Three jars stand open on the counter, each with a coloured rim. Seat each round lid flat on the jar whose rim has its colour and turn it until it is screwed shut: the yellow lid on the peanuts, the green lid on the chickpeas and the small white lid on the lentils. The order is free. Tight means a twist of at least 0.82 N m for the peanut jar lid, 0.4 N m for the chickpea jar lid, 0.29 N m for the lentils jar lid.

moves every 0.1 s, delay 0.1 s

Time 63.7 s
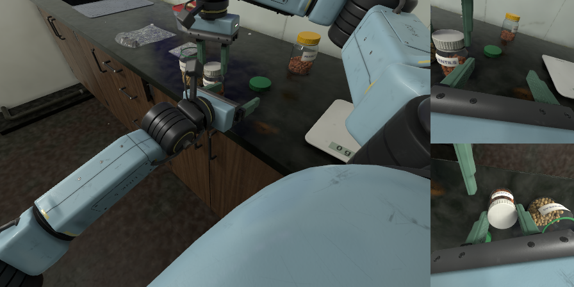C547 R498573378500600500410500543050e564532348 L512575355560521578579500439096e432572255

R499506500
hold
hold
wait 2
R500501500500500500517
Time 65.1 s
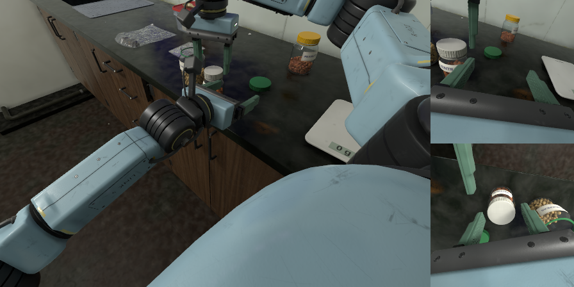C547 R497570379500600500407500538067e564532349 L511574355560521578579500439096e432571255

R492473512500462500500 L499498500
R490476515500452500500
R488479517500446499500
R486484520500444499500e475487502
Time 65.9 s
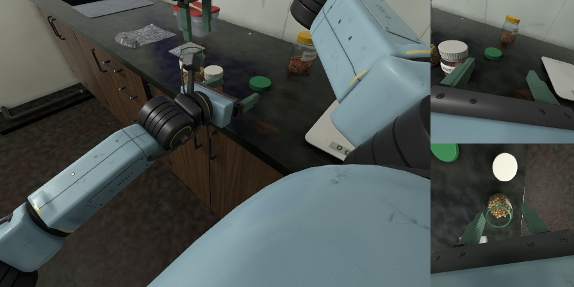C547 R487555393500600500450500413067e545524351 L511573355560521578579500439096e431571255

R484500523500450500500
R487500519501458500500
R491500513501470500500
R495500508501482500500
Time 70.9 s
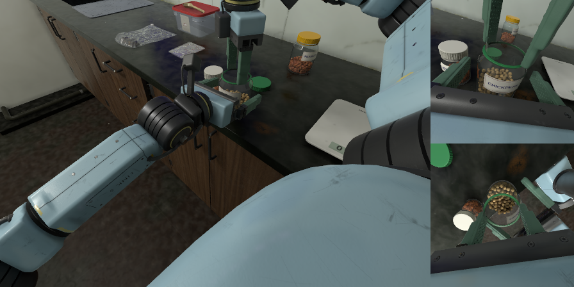C547 R510563354500600500525500403059e581526341 L511573355560521578579500439110e431571255

R496500495
R499499498
hold
hold
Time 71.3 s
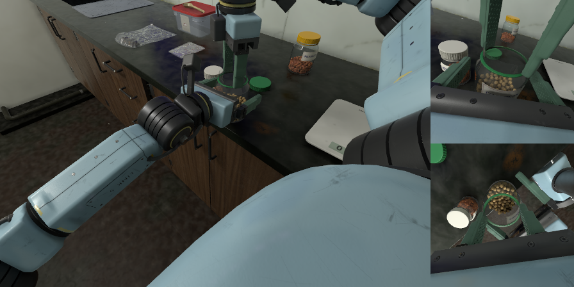C547 R508563352500600500525500403059e579525341 L511573355560521578579500439110e431571255

hold
L501502502500500500460
L501504504500500500460
L501503503500500500460
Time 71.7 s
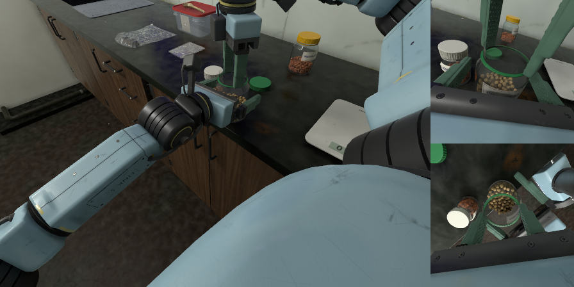C547 R508563352500600500525500403060e580525341 L511573356560521578579500439100e431571255

L501501501500500500460
L501499500500500500460
L501499500500500500490
L500500500500500500490
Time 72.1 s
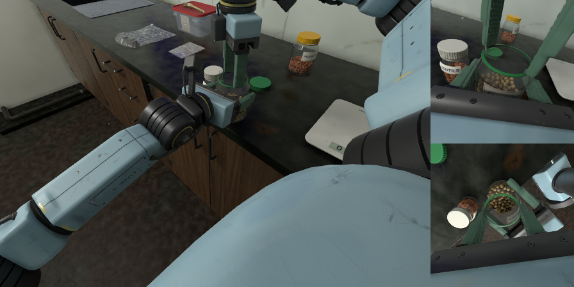C547 R508563353500600500525500403059e580526341 L511574356559521578579500439078e432570256

L500500500500500500490
hold
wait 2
R500500500500500500528
hold
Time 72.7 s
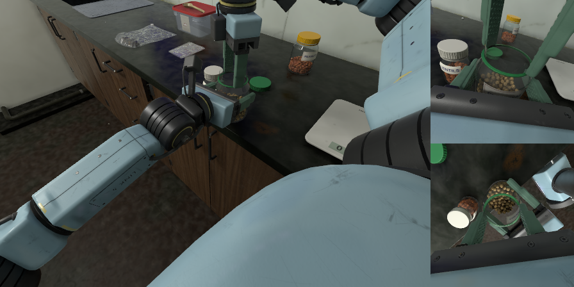C547 R508563353500600500525500403061e579525341 L511574356560521578579500439078e432571256

hold
hold
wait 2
R500498500
R500493500
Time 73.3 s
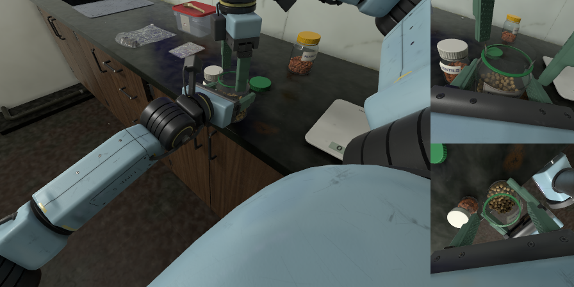C547 R508563353500600500525500403088e579525341 L511574356559521578579500439078e432570256

R501488503500498500500
R504484508500496500500
R510483517500492500500
R516486528500488500500
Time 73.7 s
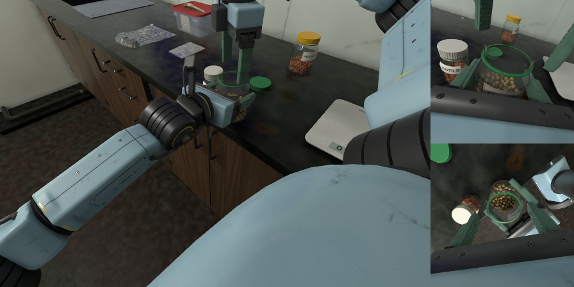C547 R509558354500600500528500404088e579524341 L511574356559521578579500439078e432570256

R522491538500484500500
R526497545500480500500
R527503547500478500500
R526510546501478500500
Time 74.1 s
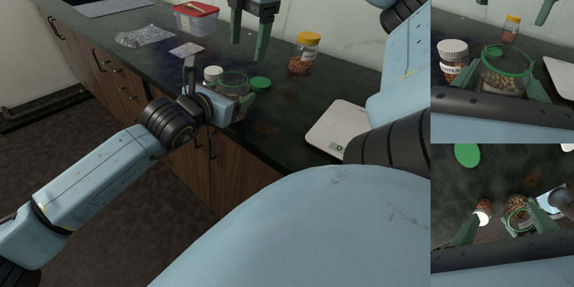C547 R518554369500600499550500413088e581526340 L511574356559521578579500439078e432570256

R523521542501478499500e503501498
R520531537501477499500e503505499
R516536531501478500500e502509500
R514539525500481500500e501508500
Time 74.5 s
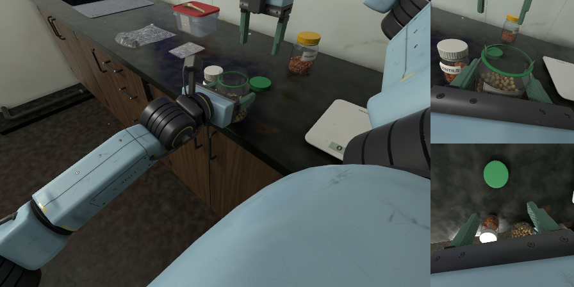C547 R529562387500600500575500434088e582527340 L511574356559521578579500439078e432571256

R510532519500485500500
R506521513501490500500
R503511507501495500500
R502505502500498500500
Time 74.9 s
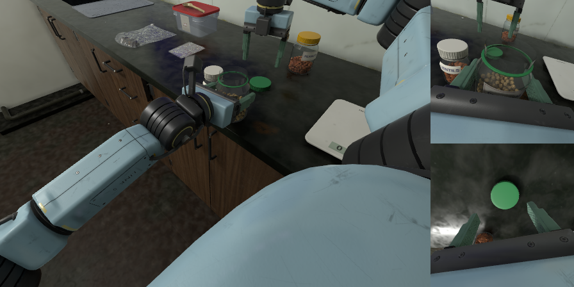C547 R533576396500600500588500453088e582530340 L511574356559521578579500439078e432570256

R501501500
hold
hold
R500506499
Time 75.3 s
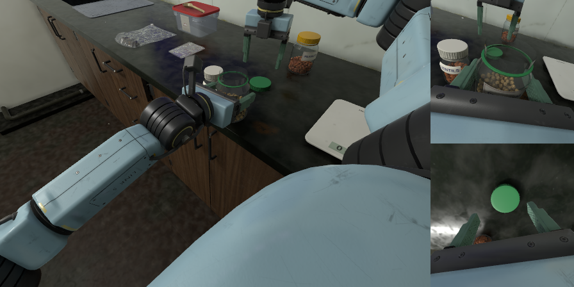C547 R534577396500600500589500455088e582530340 L511574356559521578579500439078e432570256

R501514499
R503524499
R504530498
R503529498
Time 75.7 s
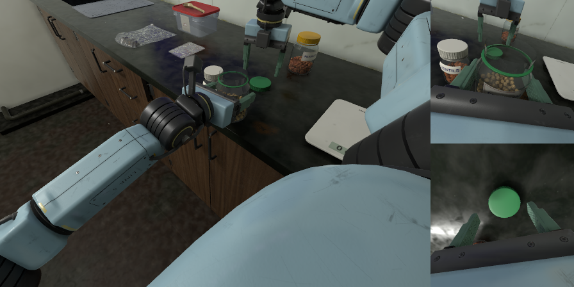C547 R535584396500600500589500454088e583532340 L511574356559521578579500439078e432570256

R502524499
R500516499
R500509499
R500504500
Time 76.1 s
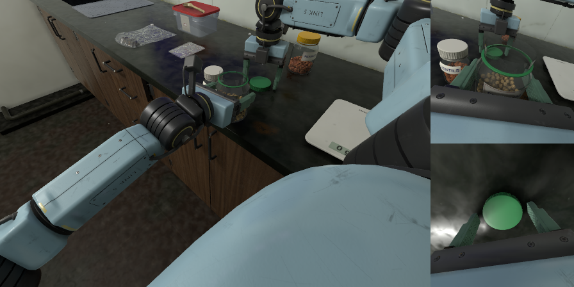C547 R536593395500600500589500454088e584534339 L511574356559521578579500439078e432570256

hold
hold
hold
R500499500500500500460
R500500500500500500460
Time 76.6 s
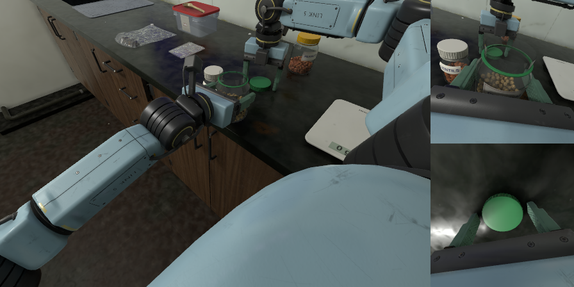C547 R536594396500600500589500454088e584534339 L511574356559521578579500439078e432570256

R500500500500500500460
R500500500500500500460
R500500500500500500490
R500500500500500500490
R500497500500500500490
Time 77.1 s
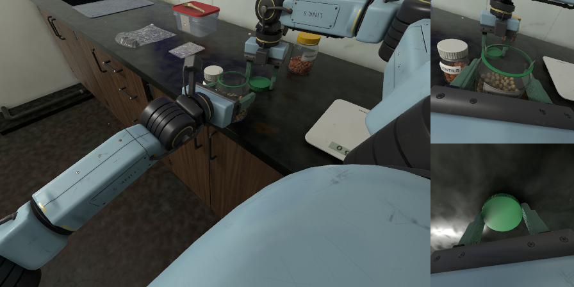C547 R536594396500600500589500454066e584534339 L511574356559521578579500439078e432570256

R500492499
R499483498500496500500
R497472495500490500500
R494460491500483500500
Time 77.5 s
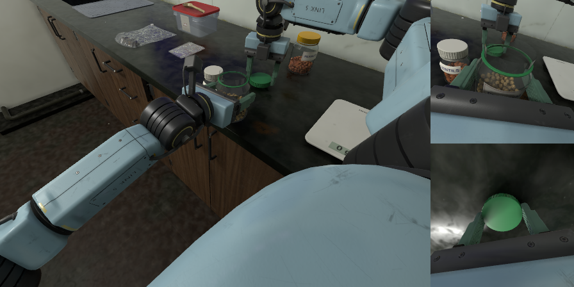C547 R535589395500600500591500458066e584533339 L511574356560521578579500439078e432570256

R492452486500475500500
R490448482500468500500
R488446479500464499500
R486451476500462499500e494486502
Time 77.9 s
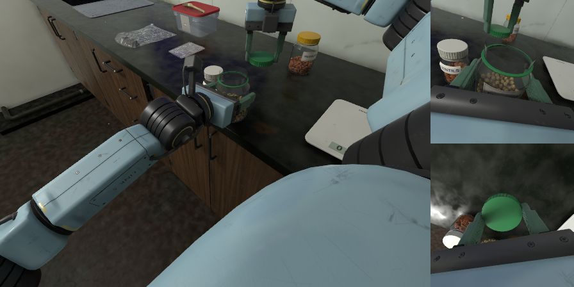C547 R531568389499600500600501498066e584531339 L511574356560521578579500439078e432570256

R483460471500462499500e494486502
R479472464500462499500
R474485457499462499500
R471495454499462500500
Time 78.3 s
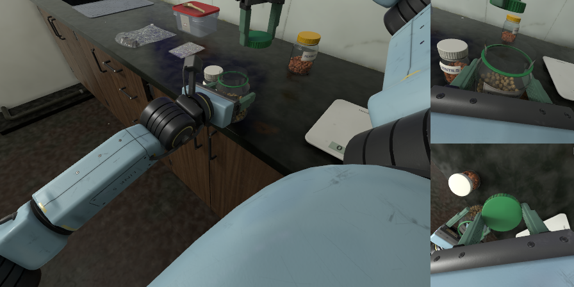C547 R523552375500600501585499553066e582526340 L511574356559521578579500439078e432570256

R471501453499464500500
R475505459499470500500
R480508468499477500500
R487509480499485500500
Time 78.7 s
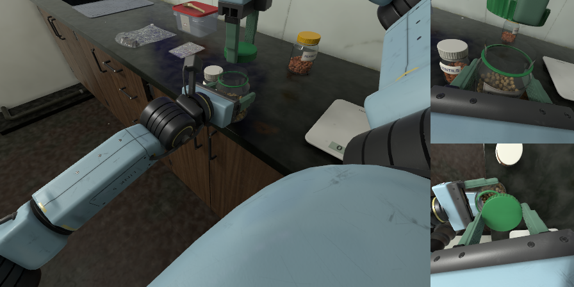C547 R511552356500600501550499587066e579524341 L511574356559521578579500439078e432570256

R494508491499493500500
R498506497
hold
hold
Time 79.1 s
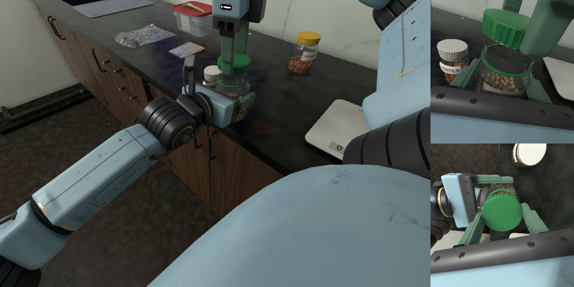C547 R509555353500600500541500591066e578524342 L511574356559521578579500439078e432570256

hold
R500504500
R500508500
R500508500
R500505500
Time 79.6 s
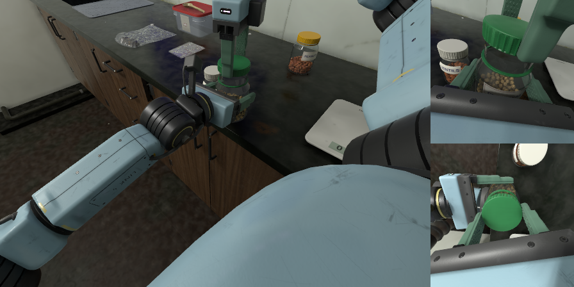C547 R509557353500600500541500591066e578525342 L511574356559521578579500439078e432570256

R500503500
R500503500
hold
R501501500
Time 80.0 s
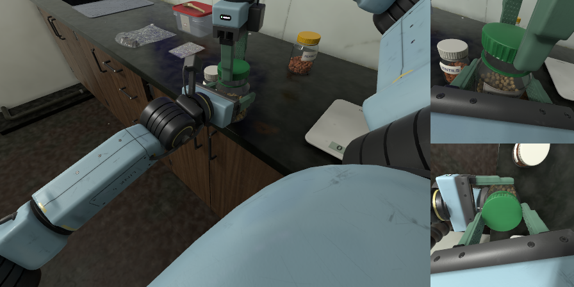C547 R509559353500600500541500591066e579525342 L511574356559521578579500439078e432570256

R501501499
R500501498
R499501499
R499501500500499500500
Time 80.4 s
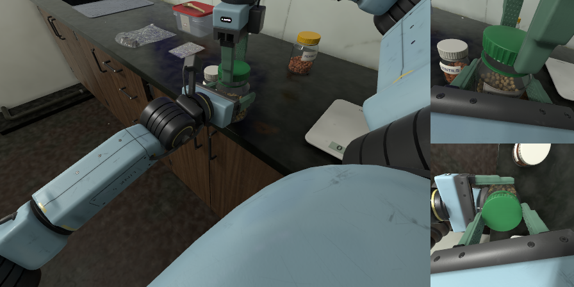C547 R509559352500600500541500591066e579526342 L511574356559521578579500439078e432570256

hold
hold
hold
R500503500
R500506500500504500500
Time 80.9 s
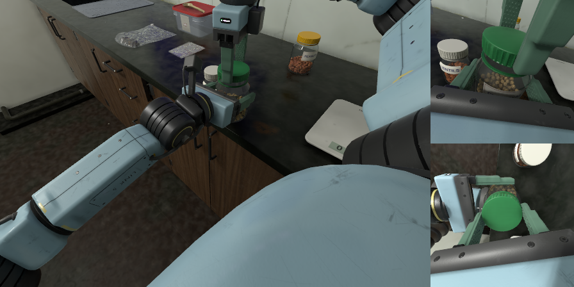C547 R509560352500600500540500591066e579526342 L511574356559521578579500439078e432570256

R500505500500522501500e503498498
R500502500500542501500
R499501499500551501500
R499501500500553500500
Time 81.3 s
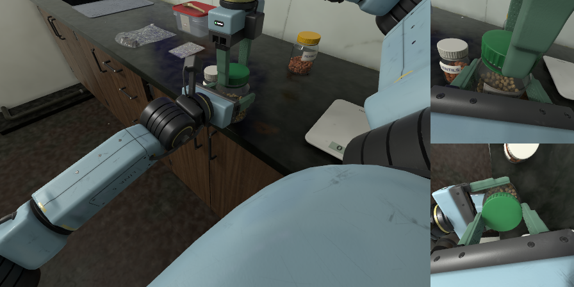C547 R509561352500600500567500574066e580525341 L511574356560521577579501439078e432570256

R499501500500553501500
R499501500500554501500
R499501500500554501500e501497499
R499502500500553501500
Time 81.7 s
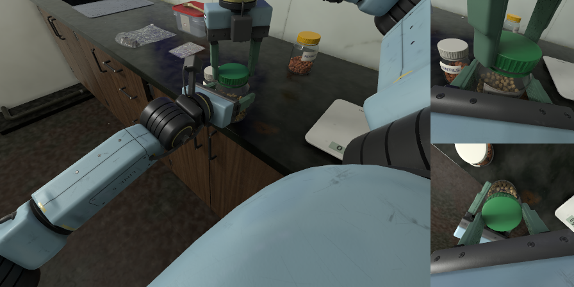C547 R508561352500600500600500505066e579526342 L511574356559521578579500439078e432570256

R499501500500553501500
R499501500500553501500
R499502501501554501500
R499502501501554501500
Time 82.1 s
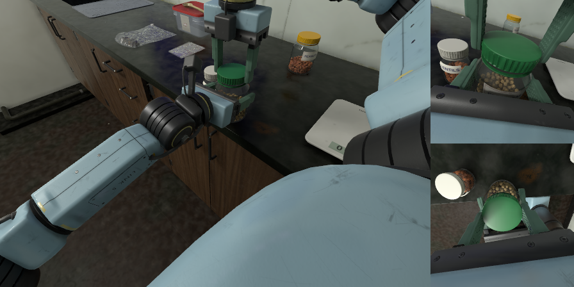C547 R508561353500600500574499432066e579525341 L511574356559521577579500439078e432570256

R499502501500553501500e501497499
R500501501500553501500
R500501501501553501500
R500502501501554501500
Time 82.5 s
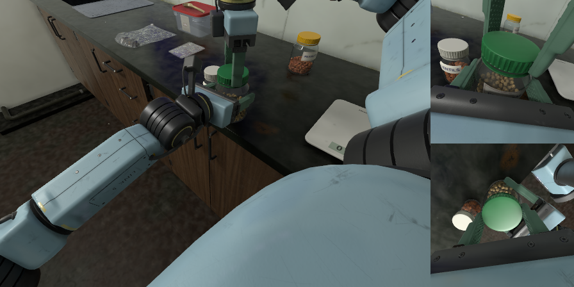C547 R508561353501600499504499400066e579524341 L511574356559521577579500439078e432570256

R500502501501554501500
R500502501501553501500
R500502501501553501500
R500502501501554501500e501499499
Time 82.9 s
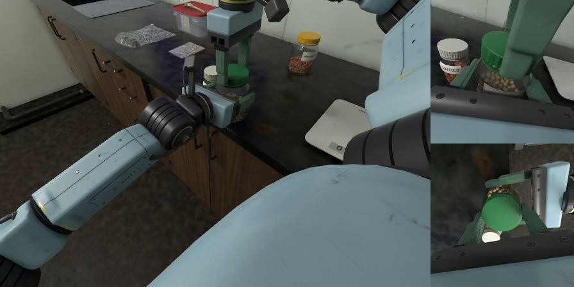C547 R508562353500600500432500427066e579525341 L511574356559521578579500439078e432570256

R500501501501554501500
R500501501501553501500
R501502501500553501500
R501502501500550501500e503498498
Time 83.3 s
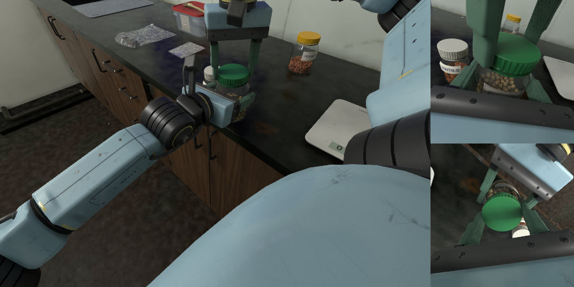C547 R508562353500600500400500498066e580524341 L511574356559521578579500439078e432570256

R500501501501532500500
R499501501501514500500
hold
hold
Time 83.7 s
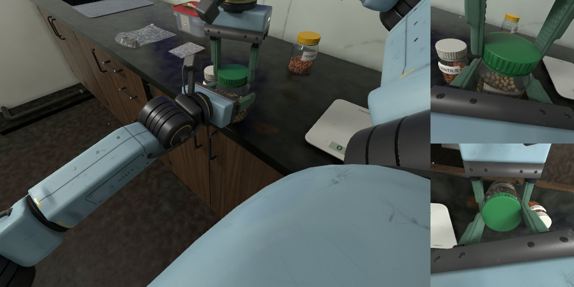C547 R509562353500600499409501542066e580523341 L512574356561521576578500438078e431569256

L500498500501498500532
hold
hold
hold
